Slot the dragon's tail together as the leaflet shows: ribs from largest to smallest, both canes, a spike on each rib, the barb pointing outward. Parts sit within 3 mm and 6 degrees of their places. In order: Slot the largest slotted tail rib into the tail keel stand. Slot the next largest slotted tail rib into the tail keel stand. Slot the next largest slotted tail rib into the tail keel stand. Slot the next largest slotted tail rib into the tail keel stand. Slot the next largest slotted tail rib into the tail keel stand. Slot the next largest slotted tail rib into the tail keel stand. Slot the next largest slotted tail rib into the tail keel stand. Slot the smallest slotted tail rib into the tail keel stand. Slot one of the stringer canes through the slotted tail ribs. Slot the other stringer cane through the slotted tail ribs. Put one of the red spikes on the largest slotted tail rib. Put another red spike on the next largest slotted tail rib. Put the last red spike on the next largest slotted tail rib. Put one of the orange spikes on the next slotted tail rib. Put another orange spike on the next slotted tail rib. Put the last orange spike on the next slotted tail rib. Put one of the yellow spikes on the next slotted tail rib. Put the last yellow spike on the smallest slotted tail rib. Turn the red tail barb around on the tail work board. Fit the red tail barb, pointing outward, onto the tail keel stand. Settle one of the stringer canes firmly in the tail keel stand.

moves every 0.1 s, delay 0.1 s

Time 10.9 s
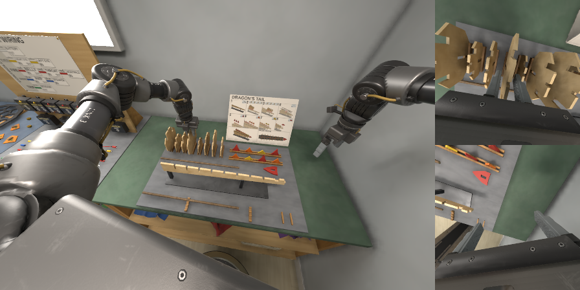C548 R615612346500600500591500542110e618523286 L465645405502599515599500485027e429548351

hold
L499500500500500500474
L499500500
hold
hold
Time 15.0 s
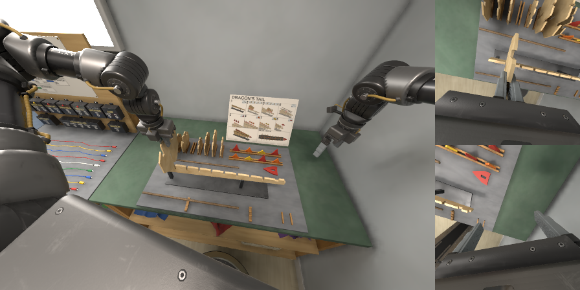C548 R615612346500600500591500542110e618523286 L452608350502599515599500485006e394519332

L500522500e503511506
L500530500e504514508
L500535500e505520510
L500535499e503527510
L500529499e501529508
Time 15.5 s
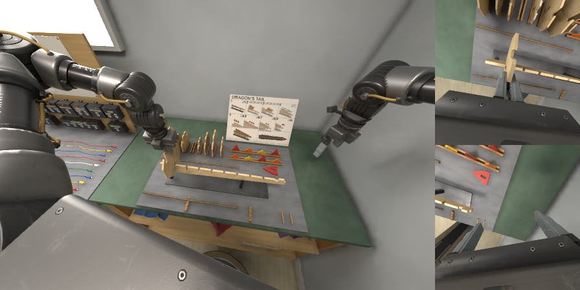C548 R615612346500600500591500542110e618523286 L452620350502599515599500485006e396526336

L499520500
L499514500
L500513499
L501513499
L500514499
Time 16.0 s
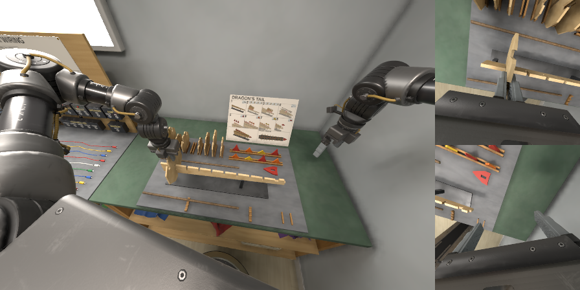C548 R615612346500600500591500542110e619523286 L452632350502599516599500485006e396535339

L500515500
L500514500
L500512500
hold
hold
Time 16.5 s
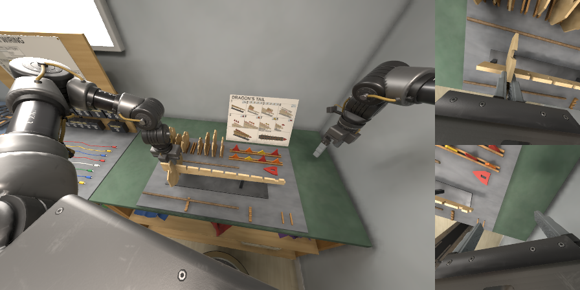C548 R615612346500600500591500542110e618523286 L452639350502599515599500485006e397540340

hold
hold
L500502500500500500520
hold
hold
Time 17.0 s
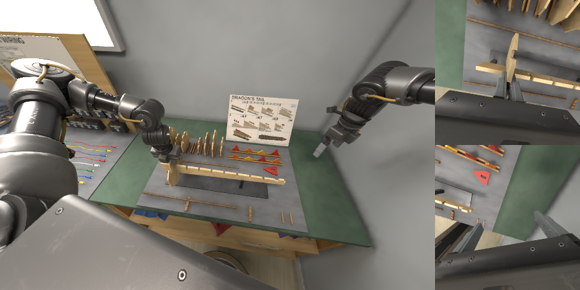C548 R615612346500600500591500542110e618523286 L452639350502599516599500485007e397540340

L500501500
hold
hold
L500496499
L500491500
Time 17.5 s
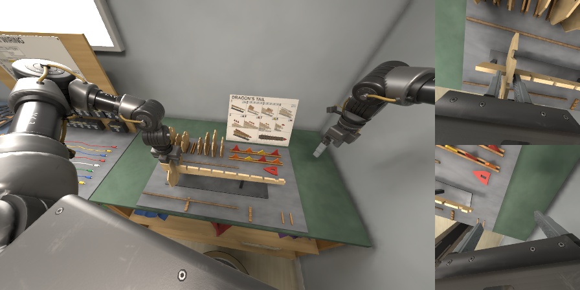C548 R615612346500600500591500542110e618523286 L452639350502599516599500485026e397541340

L500480500499500500500
L500467500
L504459504498500500500
L513459512497500500500
L523471523497500501500
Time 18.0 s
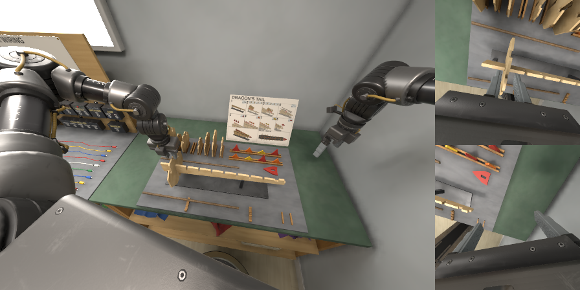C548 R615612346500600500591500542110e618523286 L453626351503599514599500485026e396534338

L532488534497500501500
L537501540496500501500
L539507542
L539508541497501500500e550504518
L538508540498501500500e550503515
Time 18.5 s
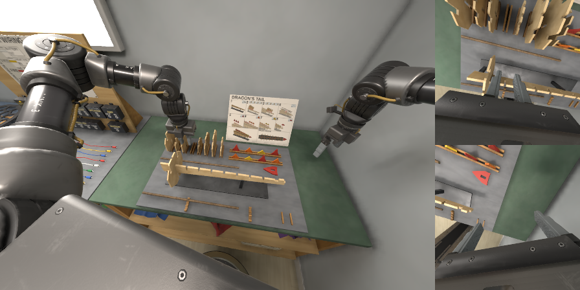C548 R615612346500600500591500542110e618523286 L469622368501600508599500485026e412530344

L537507540498500500500
L539507541498500500500
L539508541498500501500
L538508542498500501500
L535510538498500501500
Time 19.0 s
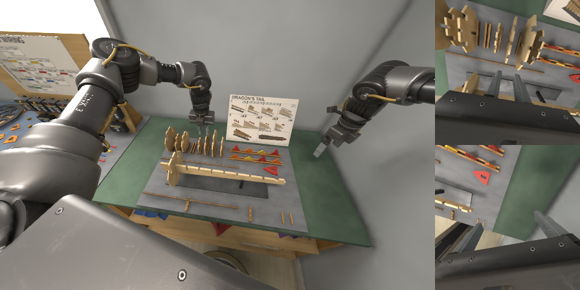C548 R615612346500600500591500542110e618523286 L488626388500600503599500484026e439533351

L530514532498500500500
L521517523499500500500
L510517512
L501513504
hold
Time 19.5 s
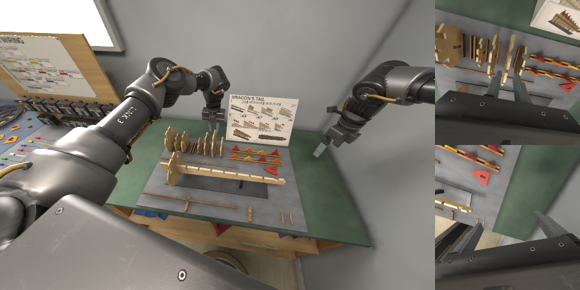C548 R615612346500600500591500542110e618523286 L499633400500600499599500484026e465544350

hold
L500500500500500500500
hold
hold
L500504500
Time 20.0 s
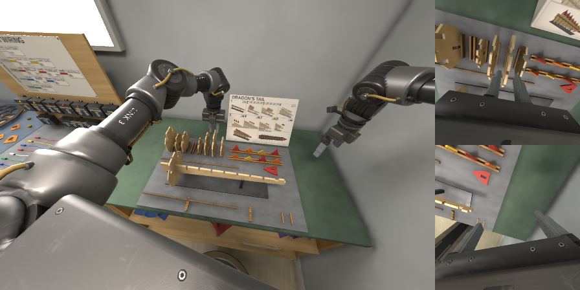C548 R615612346500600500591500542110e618523286 L499633400500600500599500484026e466545350

L499509500
L499518500
L500524500
L501524500
L501521499
